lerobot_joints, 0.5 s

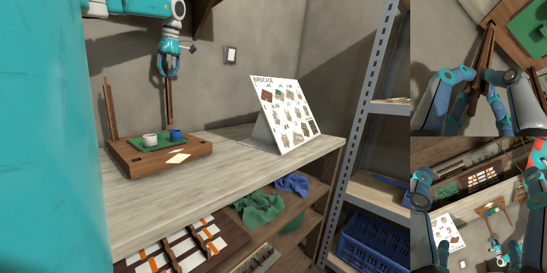R joints 78 80 -46 112 137 -81 -61, 368 -203 295, -15 62 -77, -39 68 62, 126, tips 0 -73 123, 72 0 123, 0 72 123, -72 0 123. L joints 99 95 -90 58 -91 98 -105, 403 723 273, -3 27 -96, 7 -96 -27, 12, tips 0 12 123, 12 0 122, 0 -13 122, -12 0 122. Torso joints 377. Base. Head 55 16. Camera 131 77 215, 55 79 -28, 82 -57 0
{"right_j1.pos": 78.1, "right_j2.pos": 80.2, "right_j3.pos": -46.4, "right_j4.pos": 112.1, "right_j5.pos": 136.9, "right_j6.pos": -80.5, "right_j7.pos": -60.7, "right_grip.pos": 100, "right_thumb_x.pos": 0.0, "right_thumb_y.pos": -72.6, "right_thumb_z.pos": 123.2, "right_index_x.pos": 72.4, "right_index_y.pos": 0.0, "right_index_z.pos": 123.3, "right_middle_x.pos": 0.0, "right_middle_y.pos": 72.4, "right_middle_z.pos": 123.3, "right_ring_x.pos": -72.4, "right_ring_y.pos": 0.0, "right_ring_z.pos": 123.3, "left_j1.pos": 99.4, "left_j2.pos": 95.5, "left_j3.pos": -89.8, "left_j4.pos": 58.0, "left_j5.pos": -91.4, "left_j6.pos": 98.3, "left_j7.pos": -105.3, "left_grip.pos": 9, "left_thumb_x.pos": 0.0, "left_thumb_y.pos": 12.2, "left_thumb_z.pos": 123.2, "left_index_x.pos": 12.4, "left_index_y.pos": 0.0, "left_index_z.pos": 122.4, "left_middle_x.pos": 0.0, "left_middle_y.pos": -12.8, "left_middle_z.pos": 122.1, "left_ring_x.pos": -12.4, "left_ring_y.pos": 0.0, "left_ring_z.pos": 122.4, "t1.pos": 376.9, "forward.pos": 0.0, "left.pos": 0.0, "turn_left.pos": 0.0, "pan.pos": 55.0, "tilt.pos": 16.1}

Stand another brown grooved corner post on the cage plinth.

{"right_j1.pos": 78.1, "right_j2.pos": 80.2, "right_j3.pos": -46.4, "right_j4.pos": 112.0, "right_j5.pos": 136.9, "right_j6.pos": -80.6, "right_j7.pos": -60.7, "right_grip.pos": 100, "right_thumb_x.pos": 0.0, "right_thumb_y.pos": -72.5, "right_thumb_z.pos": 123.2, "right_index_x.pos": 72.3, "right_index_y.pos": 0.0, "right_index_z.pos": 123.3, "right_middle_x.pos": 0.0, "right_middle_y.pos": 72.3, "right_middle_z.pos": 123.3, "right_ring_x.pos": -72.3, "right_ring_y.pos": 0.0, "right_ring_z.pos": 123.3, "left_j1.pos": 97.0, "left_j2.pos": 94.7, "left_j3.pos": -90.2, "left_j4.pos": 56.0, "left_j5.pos": -90.0, "left_j6.pos": 96.0, "left_j7.pos": -105.6, "left_grip.pos": 0, "left_thumb_x.pos": 0.0, "left_thumb_y.pos": -3.5, "left_thumb_z.pos": 114.3, "left_index_x.pos": -7.1, "left_index_y.pos": 0.0, "left_index_z.pos": 110.3, "left_middle_x.pos": 0.0, "left_middle_y.pos": 8.2, "left_middle_z.pos": 108.8, "left_ring_x.pos": 7.2, "left_ring_y.pos": 0.0, "left_ring_z.pos": 110.3, "t1.pos": 376.9, "forward.pos": 0.1, "left.pos": 0.0, "turn_left.pos": 0.0, "pan.pos": 55.0, "tilt.pos": 16.1}
